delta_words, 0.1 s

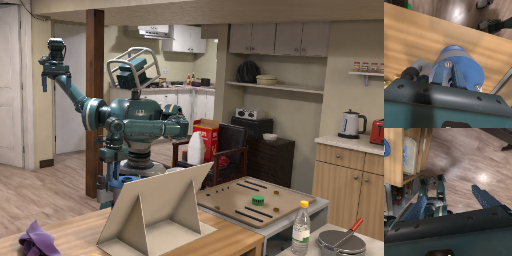R -627 185 1812, 0 100 0, -98 0 20, 110. L -286 482 1463, -1 100 -1, 68 1 74, 19. Base. Camera 652, 1 18 98, 100 -5 0

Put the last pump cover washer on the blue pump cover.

L down 1 tipaway 0 open 8
